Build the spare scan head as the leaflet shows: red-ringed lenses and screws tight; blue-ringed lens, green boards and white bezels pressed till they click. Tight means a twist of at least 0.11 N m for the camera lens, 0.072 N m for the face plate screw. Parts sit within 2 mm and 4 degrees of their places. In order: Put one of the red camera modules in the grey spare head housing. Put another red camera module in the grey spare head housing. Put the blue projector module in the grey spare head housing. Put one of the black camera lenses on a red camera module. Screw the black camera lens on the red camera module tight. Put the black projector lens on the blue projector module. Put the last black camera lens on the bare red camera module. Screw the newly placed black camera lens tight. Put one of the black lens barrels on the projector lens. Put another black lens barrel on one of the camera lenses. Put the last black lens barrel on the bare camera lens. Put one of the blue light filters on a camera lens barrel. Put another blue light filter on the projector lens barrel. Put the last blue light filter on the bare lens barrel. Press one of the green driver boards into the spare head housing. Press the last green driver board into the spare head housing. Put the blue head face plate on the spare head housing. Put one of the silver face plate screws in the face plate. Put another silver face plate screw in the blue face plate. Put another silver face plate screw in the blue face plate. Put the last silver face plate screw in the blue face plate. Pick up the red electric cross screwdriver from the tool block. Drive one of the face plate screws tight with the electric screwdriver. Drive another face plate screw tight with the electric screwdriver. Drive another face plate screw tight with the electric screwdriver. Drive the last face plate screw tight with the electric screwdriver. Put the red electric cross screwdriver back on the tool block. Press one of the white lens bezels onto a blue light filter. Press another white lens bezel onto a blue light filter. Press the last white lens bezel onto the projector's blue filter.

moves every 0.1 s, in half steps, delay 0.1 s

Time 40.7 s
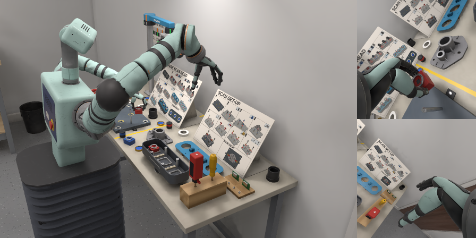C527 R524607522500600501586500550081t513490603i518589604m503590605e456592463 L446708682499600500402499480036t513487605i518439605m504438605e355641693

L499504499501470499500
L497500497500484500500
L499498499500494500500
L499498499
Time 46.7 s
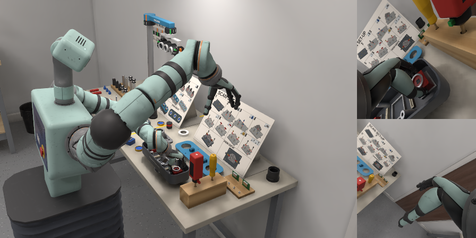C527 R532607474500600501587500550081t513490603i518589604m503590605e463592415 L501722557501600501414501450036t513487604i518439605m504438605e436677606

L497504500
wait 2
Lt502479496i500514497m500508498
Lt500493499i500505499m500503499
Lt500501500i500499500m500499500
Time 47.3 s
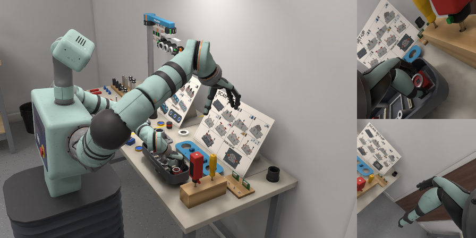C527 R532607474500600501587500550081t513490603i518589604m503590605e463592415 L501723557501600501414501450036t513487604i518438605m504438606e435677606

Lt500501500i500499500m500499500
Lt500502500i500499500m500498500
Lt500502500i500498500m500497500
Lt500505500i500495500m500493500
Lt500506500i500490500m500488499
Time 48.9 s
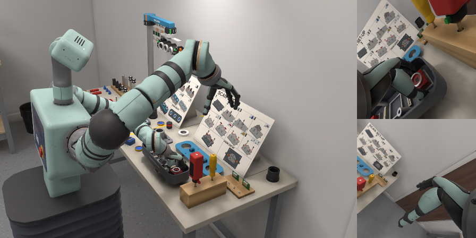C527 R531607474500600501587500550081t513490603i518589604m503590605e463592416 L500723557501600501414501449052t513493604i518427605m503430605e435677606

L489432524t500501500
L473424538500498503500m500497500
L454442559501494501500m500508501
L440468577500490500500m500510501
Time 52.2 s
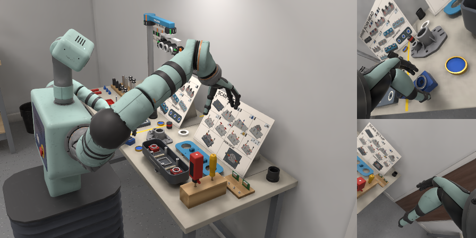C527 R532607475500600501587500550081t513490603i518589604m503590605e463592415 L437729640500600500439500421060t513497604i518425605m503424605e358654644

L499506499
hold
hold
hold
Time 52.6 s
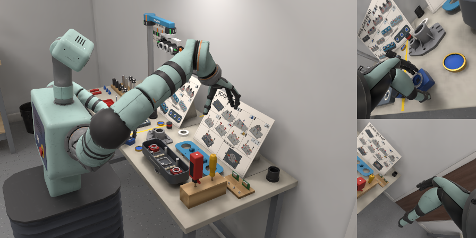C527 R531607475500600501587500550081t513490603i518589604m503590605e463592415 L437732640500600501439500421060t513497604i518425605m503424605e358656643

Lt500493500i500505500m500505500
hold
Li500505500m500505500
Lt500495500i500505500m500505500
Lt500495500i500505500m500505500
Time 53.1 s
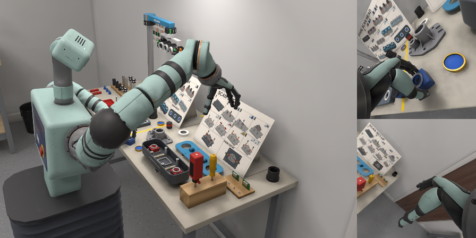C527 R531607475500600501587500550081t513490603i518589604m503590605e463592415 L437732640500600501439500421049t513491604i518430605m503429605e358656643

Li500505500m500505500
Lt500496500i500505500m500505500
Lt500496500i500505500m500505500
Lt500501500i500501500m500501500
Lt501490499i500506499m500502499
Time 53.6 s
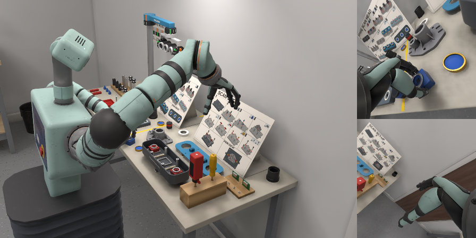C527 R531607475500600501587500550081t513490603i518589604m503590605e463592415 L437732640500600501439500421039t513487604i518435606m503435605e358656643

Lt502479496i500512498m500505499
Lt502472493i499517496m500508498
hold
Lt502473492i499519495m500511497
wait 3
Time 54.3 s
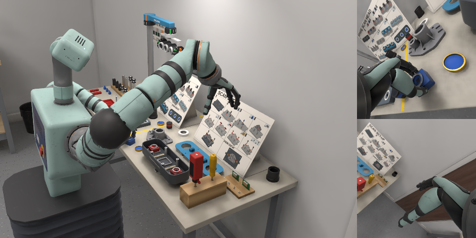C527 R531607475500600501587500550081t513490603i518589604m503590605e463592415 L437732640500600501439500421036t513485604i517436605m503436605e358656643

hold
L499486499
L499466499
L506444492500504500500
L519426480500514500500
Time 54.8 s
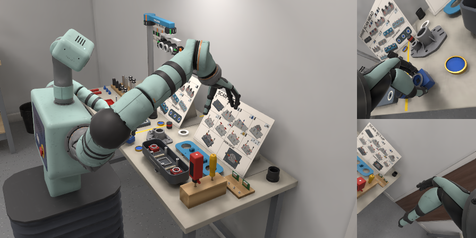C527 R531607475500600501587500550081t513490603i518589604m503590605e463592415 L437727640500600501439500421036t513485604i517436605m503436605e358654644

L536426462500522500500
L551440446500522500500
L561454436499518499500
L564462433500518500500e571530506
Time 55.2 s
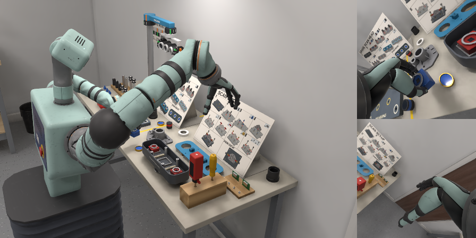C527 R531607474500600501587500550081t513490603i518589604m503590605e463592415 L446713630500600501428501431036t513485604i517436605m503436605e362650645

L562466432500516500500
L563472429499514499500
L561480425499514499500
L560486423500514500500
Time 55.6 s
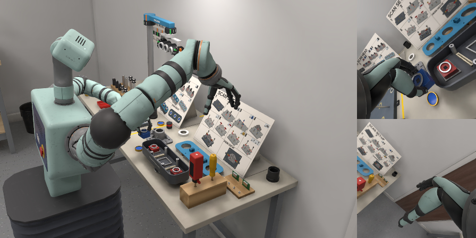C527 R532607475500600501587500550081t513490603i518589604m503590605e463592416 L461707615500600500420500440036t513485604i517436605m503436605e379657646

L557494423500514500500
L556502422499514499500
L554510420499510499500
L552516420500506497500
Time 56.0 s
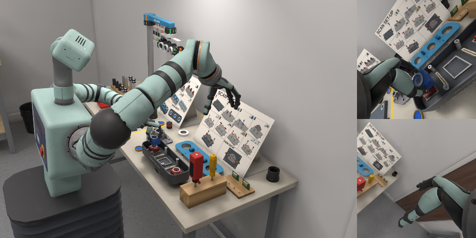C527 R532607474500600501587500550081t513490603i518589604m503590605e463592415 L475707598500600500414500448036t513485604i517436605m503436605e399666640

L546522426501504499500
L538526435
L526528454499500499500e538520465
L509528481
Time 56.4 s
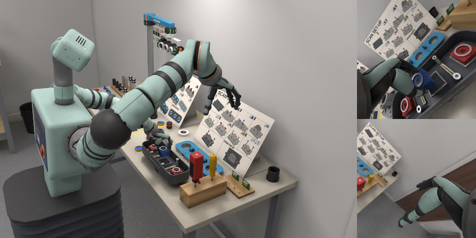C527 R532607474500600501587500550081t513490603i518589604m503590605e463592415 L485713582500600501413500450036t513485604i517436605m503436605e416673629

L499522499t501473492
hold
L496500501
hold
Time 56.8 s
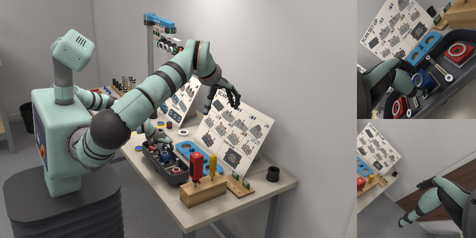C527 R531607474500600501587500550081t513490603i518589604m503590605e463593415 L486717581500600500413500450036t512485604i517436605m503436605e417675627

hold
L499498501
L499504501
L497506500501500501500
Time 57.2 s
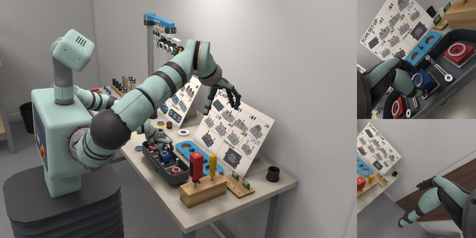C527 R532607474500600501587500550081t513490603i518589604m503590605e463593415 L486718581500600500413500450036t512485604i517436605m503436605e417676627

L497506500
L497508500
L497508500
L499506501
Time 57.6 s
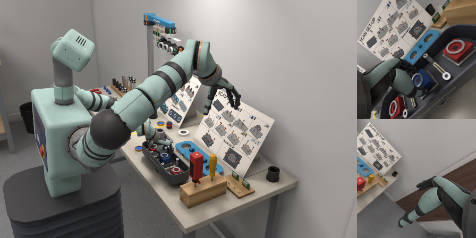C527 R532607474500600501587500550081t513490603i518589604m503590605e463593415 L486720581499600501413500450036t512485604i517436605m503436605e417677626

L497508503499500501500
L496508501
L497510500
hold
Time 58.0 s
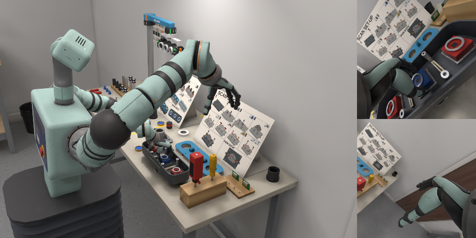C527 R532607474500600501587500550081t513490603i518589604m503590605e463593415 L486723581499600501413499450036t512485604i517436605m503436605e416678626

L497500500
hold
hold
L499500501
L499496501
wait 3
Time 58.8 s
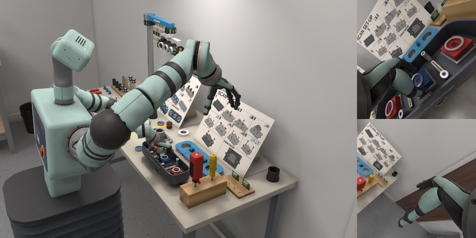C527 R532607474500600501587500550081t513490603i518589604m503590605e463593416 L486723581499600501413499450037t512485605i517436605m503436605e416678626

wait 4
Lt501480496i500513498m501507499
L497500500t500494500i500504500m500502500
Lt500501500i500499500m500499500
L497502500t500501500i500499500m500499500
Lt500502500i500498500m500498500
Lt500502500i500498500m500497500
L499500501t500507500i500494500m500493500
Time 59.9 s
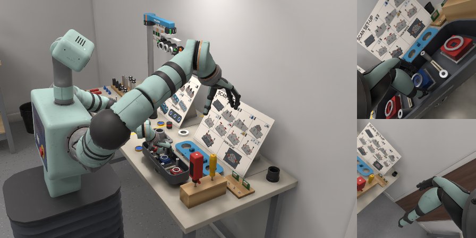C527 R531607474500600501587500550081t513490603i518589604m503590605e463593415 L486723581499600501413500450041t512488605i517434605m503434605e416678626

Lt501507500i500493500m500490500
Lt501505500i500496500m501489499
Lt501501500m501489499
Lm501489499
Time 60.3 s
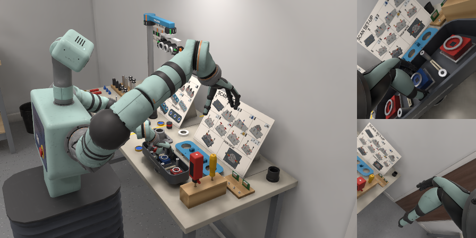C527 R531607474500600501587500550081t513490603i518589604m503590605e463593416 L486723581499600501413500450052t512494605i517428605m503431605e416678626

Lm501489499
Lm501488499
Lm501488499
L504492504m501487499
L504474504m501487499
L504450507m501487499
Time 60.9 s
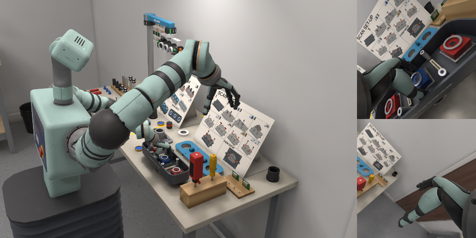C527 R531607474500600501587500550081t513490603i518589604m503590605e463593416 L485723581499600501413500450051t513493605i517428605m504429605e416678626

L503430524m500488500
L501426545m500495500
L500444571m499508501
L500468592m499511501
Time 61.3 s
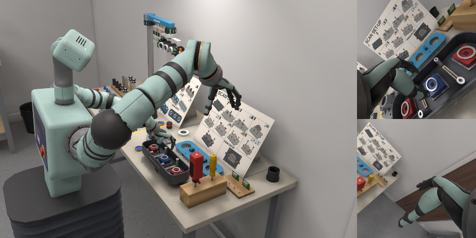C527 R532607474500600501587500550081t513490603i518589604m503590605e463593416 L487710586499600500413499450058t513493605i517428605m504417605e416671630

L500484600
L501492602
L503496603m500502500
L504498602
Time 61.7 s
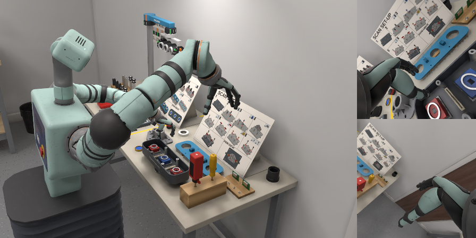C527 R531607474500600501587500550081t513490603i518589604m503590605e463593415 L487706608499600500413499450053t513493605i517428605m503427606e405665639

L503498603
L501498602
L501498602500500497500
L503498601e481482509
